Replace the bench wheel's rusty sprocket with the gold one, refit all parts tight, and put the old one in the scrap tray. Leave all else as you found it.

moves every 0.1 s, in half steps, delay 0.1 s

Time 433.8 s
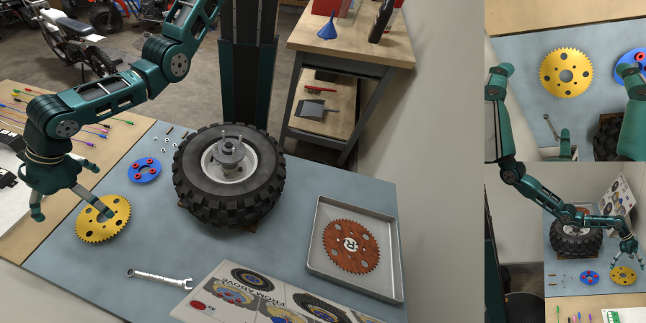C550 R400624321500600500583500556148t500407648i579546648m420546648e454565383

R500536500e502544501
R500524500e502538501
R502510501
hold
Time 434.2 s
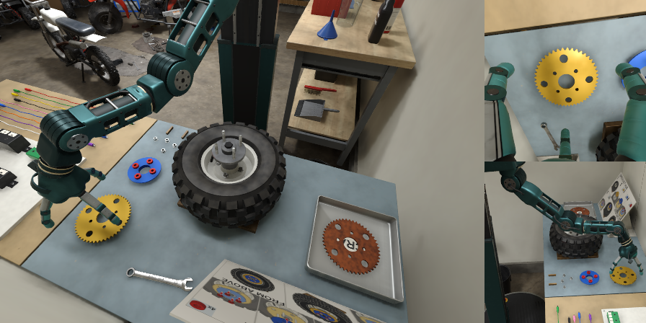C550 R400632321500600500583500556148t500407648i579546648m420546648e455574383

hold
R500502500
hold
R500502500
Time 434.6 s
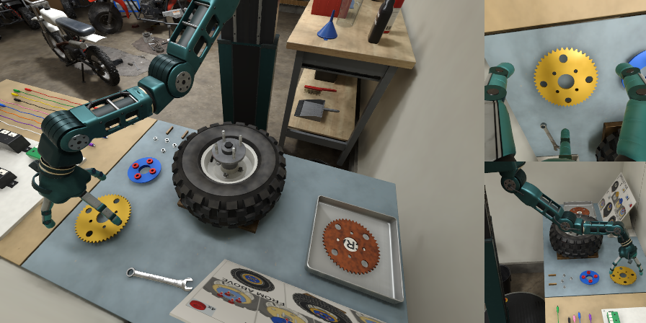C550 R400632321500600500583500556148t500407648i579546648m420546648e455574383

R502512501
R503524500
R504536501
R504544501
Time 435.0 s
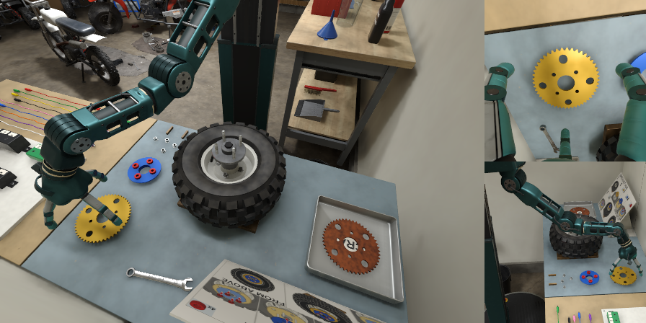C550 R400635321500600500583500556148t500407648i579546648m420546648e455574383

R504546501
R503538500
R502528501
R500522500
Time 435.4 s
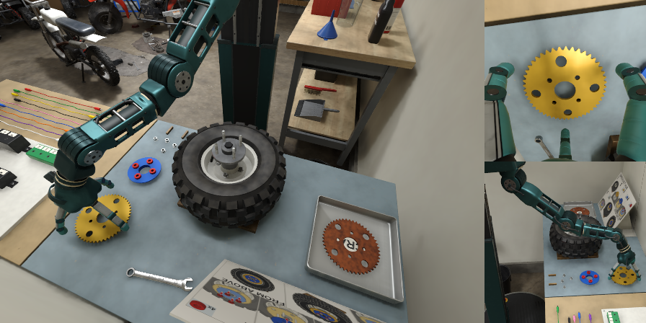C550 R401644321500600500583500556148t500407648i579546648m420546648e455574383

R500516500
R500508500
hold
hold
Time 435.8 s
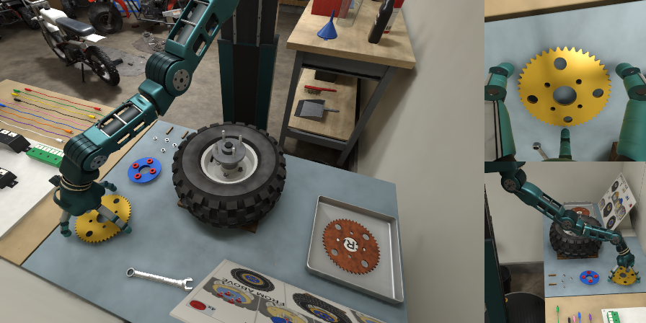C550 R401648321500600500583500556148t500407648i579546648m420546648e454572382

R500500500
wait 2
Rt500504502m502499501
Rt500508504i497498502m505497503
hold
Rt500503502m504498503
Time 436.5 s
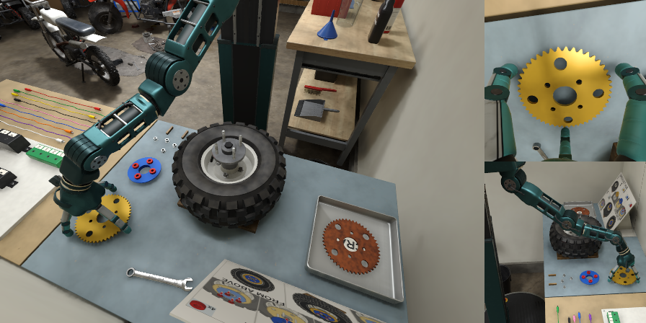C550 R401648321500600500583500556148t500413651i578545649m423545650e454572382

Rt500501501i498499502m504498502
Ri498499502m504498502
Rt500503500i497498502m505497501
Rt500504500i496498502m505497500
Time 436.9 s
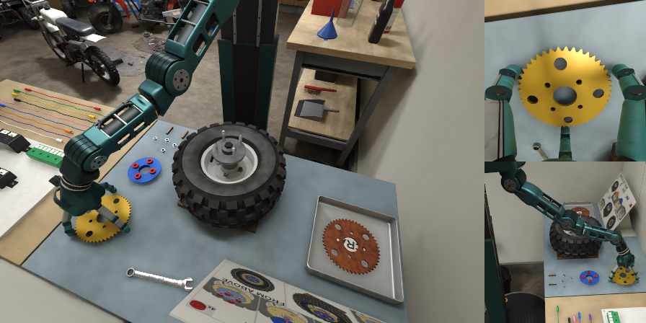C550 R401648321500600500583500556148t500415652i576544651m427542652e454572382

Rt500504500i496498501m504498500
Rt500498500i497498501m499500500
Ri495497500
Ri495497500
Rt500504501i497498501m504498501
